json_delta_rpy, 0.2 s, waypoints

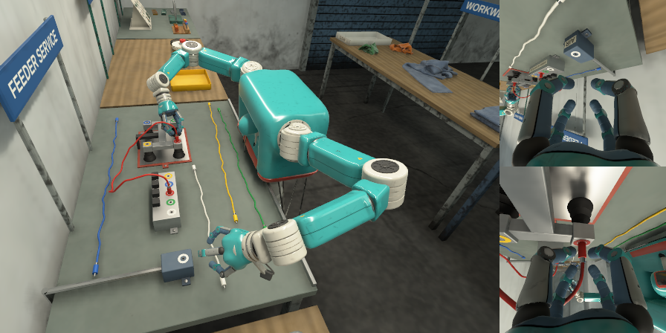R 414 -89 118, -22 66 -72, -80 31 52, 30, tips 0 -22 123, 19 0 122, 0 21 123, -21 0 123. L 362 560 192, 57 -47 -67, 6 84 -54, 37, tips 0 25 123, 25 0 123, 0 -25 123, -25 0 123. Base. Camera 416 953 782, -24 -74 -63, -97 25 7

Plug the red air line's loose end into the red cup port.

{"right": {"position": {"x": 6.5, "y": -17.1, "z": 27.6}, "rotation": {"roll": -0.9, "pitch": -0.3, "yaw": 0.0}, "grip": 0.31, "thumb": {"thumb_x": 0.0, "thumb_y": -3.2, "thumb_z": 0.5}, "index": {"index_x": 5.5, "index_y": 0.0, "index_z": 1.0}, "middle": {"middle_x": 0.0, "middle_y": 5.0, "middle_z": 0.0}, "ring": {"ring_x": -5.0, "ring_y": 0.0, "ring_z": 0.0}}, "left": {"position": {"x": 21.0, "y": -11.4, "z": -4.0}, "rotation": {"roll": 6.7, "pitch": 2.1, "yaw": -4.4}, "grip": 0.30, "thumb": {"thumb_x": 0.0, "thumb_y": 0.4, "thumb_z": 0.2}, "index": {"index_x": -0.3, "index_y": 0.0, "index_z": 0.2}, "middle": {"middle_x": 0.0, "middle_y": 0.1, "middle_z": 0.0}, "ring": {"ring_x": -0.8, "ring_y": 0.0, "ring_z": 0.0}}}
